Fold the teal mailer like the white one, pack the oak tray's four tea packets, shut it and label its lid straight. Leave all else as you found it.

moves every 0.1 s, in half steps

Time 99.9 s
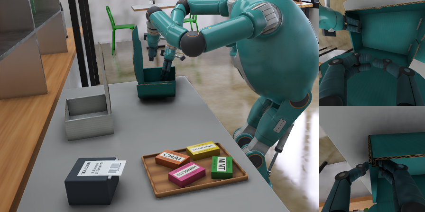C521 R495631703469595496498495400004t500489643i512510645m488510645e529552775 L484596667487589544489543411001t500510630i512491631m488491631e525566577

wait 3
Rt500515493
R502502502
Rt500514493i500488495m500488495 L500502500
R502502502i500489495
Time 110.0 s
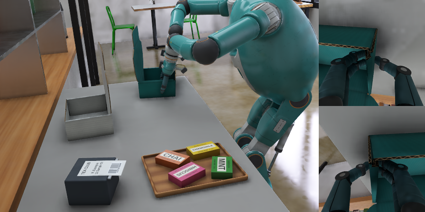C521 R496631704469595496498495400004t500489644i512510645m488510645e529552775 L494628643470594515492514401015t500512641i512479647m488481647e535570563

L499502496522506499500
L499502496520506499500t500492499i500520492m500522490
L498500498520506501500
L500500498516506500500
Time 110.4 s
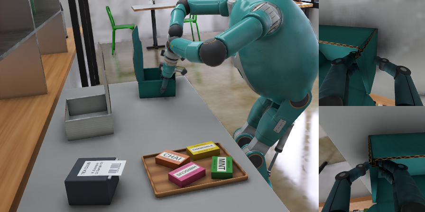C521 R496631704469595496498495400004t500489644i512510645m488510645e529552775 L494629642471591529488527404014t500511641i512479647m488481647e541571557

hold
hold
L500502500504500501500
L500502498512502500500
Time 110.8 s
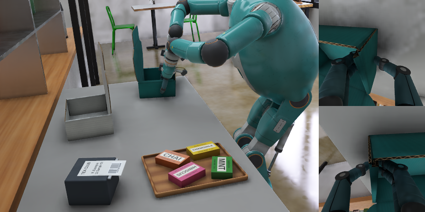C521 R496631704469595496498495400004t500489644i512510645m488510645e529552775 L494629642471590532487529405013t500511641i512480647m488481647e542571556

L498502498518506499500t500494499i500520491m500522489
L500502498522508499500
L501502496524508499500t500496501m500523489
L501502496524508499500
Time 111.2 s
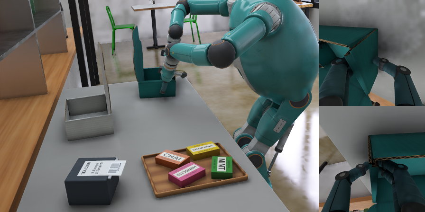C521 R496631704469595496498495400004t500489644i512510645m488510645e529552775 L494629642474585547483543412012t500509640i512479647m488481647e547571551

L501500496522508499500
L500500498514504500500t500499502i500521490m500524488
hold
hold
hold
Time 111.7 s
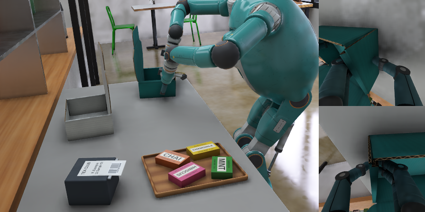C521 R496631703469595496498495400004t500489644i512510645m488510645e529552775 L494629642476582552481549415012t500509640i512479647m488481647e550572549

hold
L500496500
Lt500499502m500525486
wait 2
Rt500507497i500494498m500494498
Rt500499500i500499500m500499500
Rt500498500i500501500m500501500 L502498500
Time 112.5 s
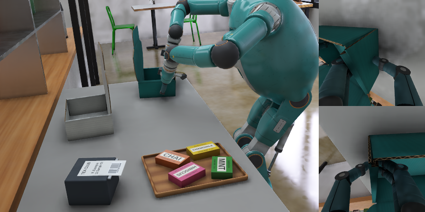C521 R496631703469595496498495400006t500488644i512511646m488511646e529552775 L494629642475582552481549415012t500509640i512480647m488481647e550571549

Rt500498500i500503500m500503500
Rt500497500i500504500m500504500
Rt500493500i500507500m500507500
Rt500493501i500508501m500506501
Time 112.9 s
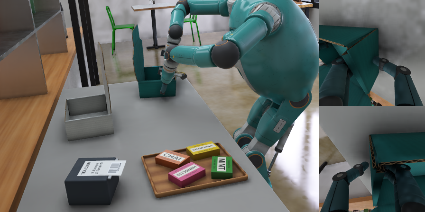C521 R496631704469595496498496400016t500483644i512515645m488517646e529552775 L494629642476582552481549415011t500510640i512480647m488482647e550571549

Ri500509502m500505501
Rt500497501i500508502 Lt500497502m500524487
Ri500507502
R500478500494498499500m500501500
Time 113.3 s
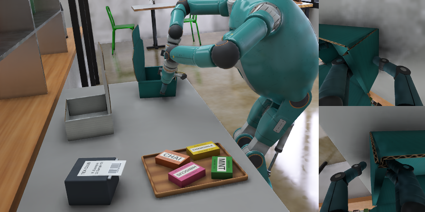C521 R496631704469595496498495400025t500479645i512523647m488520646e529552775 L494629642476582553481549415012t500510640i512481647m488482647e550571549

R500438502482496495500t500499500i500504501m500501500
R499406504473496494500 L502498502500500500500
R499400504471496494500i500501500 L501500504494498501500t500494499m500522487
R495408493469496492500i500499500 L500502502488496500500
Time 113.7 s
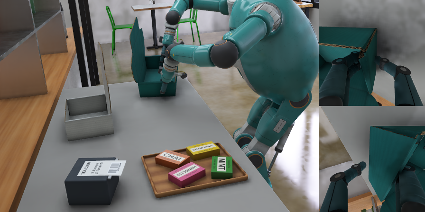C521 R496612703474594477500476403029t500478645i512527647m488522647e537544785 L494628643475583550481546413012t500513643i512483646m488485645e549571550

R490426474469494492500i500497500 L500502502486496500500
R480450453469494494500i500496500 L501506496484494500500
R474474430469496494500i500495499e479510479 L501508492482494499500t500491498i500517492m500518491
R470490411467496491500t500505499i500498499m500497499e465524463 L500506498484496500500t500489496m500516492
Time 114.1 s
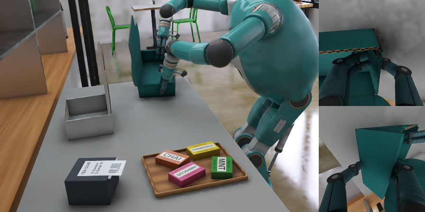C521 R491603693480589459501458409039t500466647i512523647m488522647e537543784 L494628641472588537486535407012t500518645i512487643m488491642e545571553

R470500395465494491500t500513497i500496498m500495498e460538456 L501502508484496500500t500485495i500513494m500512494
R473510379461492492500t500521497m500496499e455550445 L502506516486498500500t500478490i500507498m500504500
R475518365459492490500 L501508522490498501500
R497502495500500500500i500499500m500499500 L496502499504502499500m500498502
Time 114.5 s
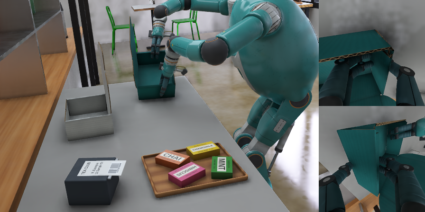C521 R487601685482586452501452412054t500448646i512520645m488518645e532545779 L494628639470592525490523403013t500525646i512491642m488497641e542570556

L496502499510504499500
Lt500475490i500506498m500501499
Lt500478491i500508497m500503499
hold
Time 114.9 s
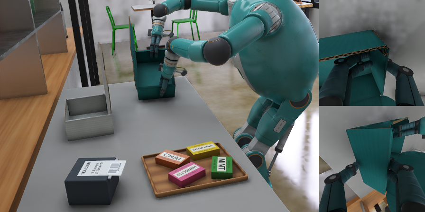C521 R485600687481586453500453412040t500464647i512520646m488520646e532544779 L494628637471592528490526404012t500521645i512489643m488495641e544569554

R506510483494498499500
R512514490506496503500
R514520498519494507500
R518524503527498508500 L498500514500502500500
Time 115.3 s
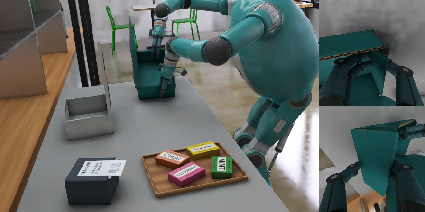C521 R487602688479590463504463407034t500469646i512520646m488520646e532543778 L494628638471592528490526404011t500521645i512489643m488495642e544569554

R519530507531504508500t500514497m500496499 L498500512496502501500
R518538515531508508500t500513498m500498500 L498500512494500501500m500504498
R516548518529508506500 L501500510494500501500
R517558523525508506500t500509498 L501502508494500501500t500481492m500506497
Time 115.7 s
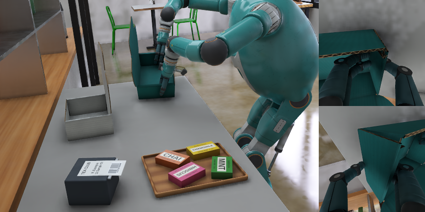C521 R490610693472595486500485401025t500477646i512520646m488518646e529541773 L494628639470593524490522403010t500518645i512489643m488493642e541570556

R517562523518506505500t500502500i500501501m500503501e492516489 L501502506494500501500
R510542514510502503500e495510493 Lt500481493i500511496m500511496
R504516503t500501500 L500502502
Li500512495m500513494
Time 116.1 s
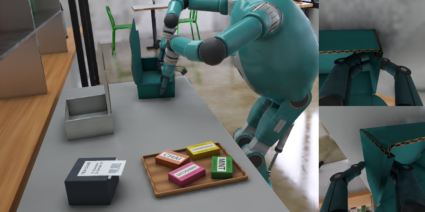C521 R492616696470595492499491400027t500477646i512521647m488520647e527543771 L494628639470593522490519402009t500516645i512489644m488492643e540570557

Rt500502499m500501500
R500500500 L500500500
Rt500503499
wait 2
Rt500503499
R501508506502500500500 L500502498498498500500
R503528521506502501500 L499504494494496499500
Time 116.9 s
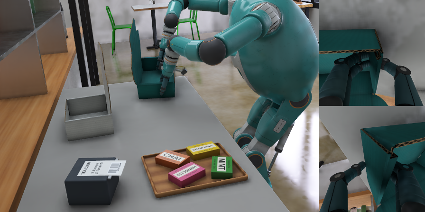C521 R492617696470595492499492400026t500478645i512521647m488521647e527543771 L494628639470593521490519402008t500516645i512489644m488492643e540570557

R504544529508502501500 L499506492492496499500i500514494m500515493
R505546521504502501500t500499500 L501506494492496499500
R505538511 L501506496492496499500
R503530507t500498501 L501506496492498499500
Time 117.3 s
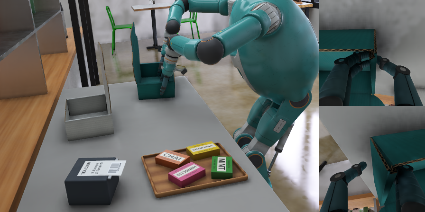C521 R493626701469595496497495400025t500479645i512521647m488521647e528548773 L494628638470594515492513401007t500514644i512488644m488491644e538570559

R502520502 L501506494492498499500t500485494m500517491
hold
R500502500i500499500
Rm500498500 L501506496500498500500
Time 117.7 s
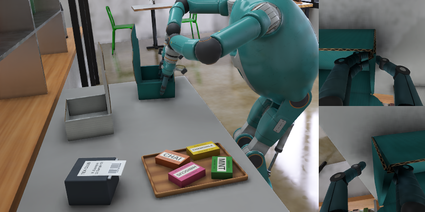C521 R493628701469595496497495400027t500477646i512522647m488522647e528549773 L494628638469594512492510401007t500514644i512488644m488491644e537569561

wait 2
Rm500497499
Ri500498500 Lt500486495m500518490
R498500502
hold
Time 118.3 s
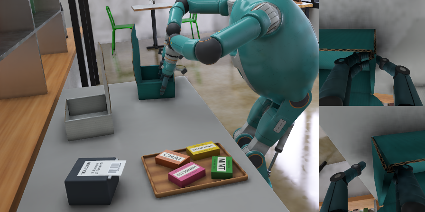C521 R493628701469595496498495400027t500477646i512521647m488522647e528549773 L494628638469594512492510401007t500514644i512489644m488491644e537570561

Rm500497499
hold
Ri500499499
R500500500
R500502488 L499506496498496498500
R499506476m500496499 L499506496494492499500t500487495i500515492m500519489
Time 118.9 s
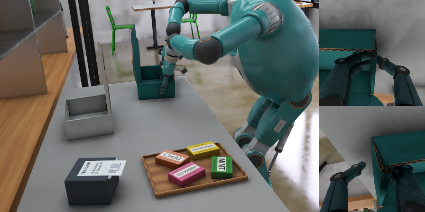C521 R493629700469595496497495400026t500477646i512520646m488520646e527550772 L494628638469595510494509401007t500514645i512489644m488491644e537570561

R499506476m500498499 L501506496492490499500
R500500484m500501500 L500508498492492499500
R499468492i500501501 L500508500490496499500
R499428494m500502501e504454503 L500506498490496499500
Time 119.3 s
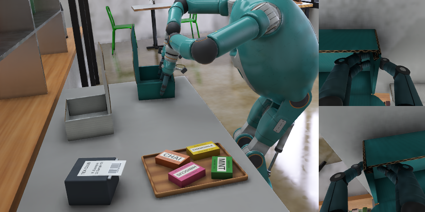C521 R493624697469595496497495400026t500477646i512521646m488520646e526549770 L494628638469595502498502400007t500515645i512490643m488492643e534570564

R501406494e507442505 L500506498494496499500
R501404494e509446505
R501406494e510448501
R501406496e510450499
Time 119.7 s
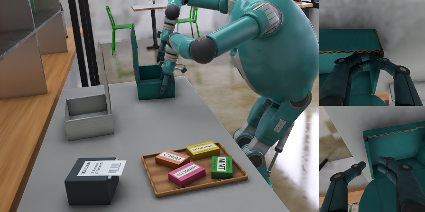C521 R493603696469595496497495400027t500477646i512521647m488521647e528537770 L494628638469595500499500400007t500515645i512490643m488492643e533570566

R501436496e508464501
R500476498
hold
hold
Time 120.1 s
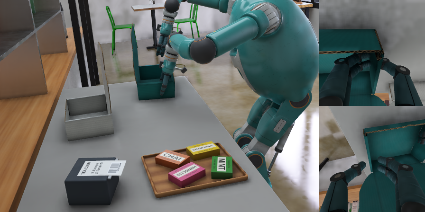C521 R493598695469595496497495400027t500477646i512521647m488521647e529533770 L494628638469595500499500400007t500515645i512490643m488492643e533570566

hold
hold
hold
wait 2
R490504468486496496500 L500506500i500514494m500519489
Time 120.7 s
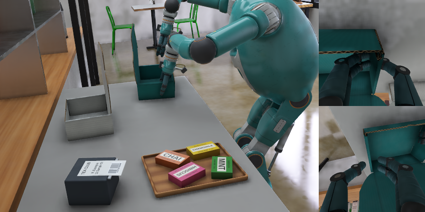C521 R493598695469595496497495400027t500477646i512521647m488521647e529533770 L494628638469595500499500400007t500515645i512490643m488492643e533570566

R480506439473494492500 L500508502
R476506428467492491500 L499508504
R478504428465492491500 L499506504
R478504430465492491500 L499506504
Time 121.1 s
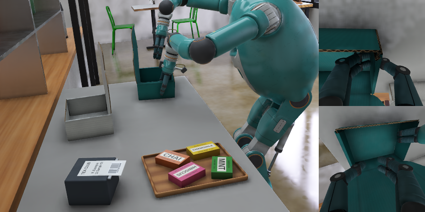C521 R489599681476593473501473404027t500477646i512521647m488521647e526539767 L493628639469595500499500400007t500515645i512491643m488493643e532570567

R476506430465494491500 L499506506
R476506428465494491500e487538480
R478506430467492491500
R478506430467492491500
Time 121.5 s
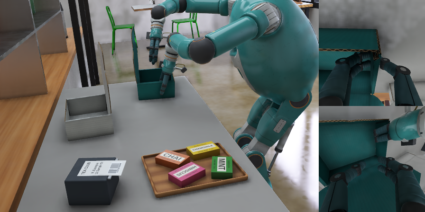C521 R484600664485585450503449414027t500477646i512521647m488521647e523548763 L493628639469595500499499400007t500516645i512491643m488493642e532570567

R478508430467494491500
R476506428467494491500
R476508428465492491500
R478508430465492491500
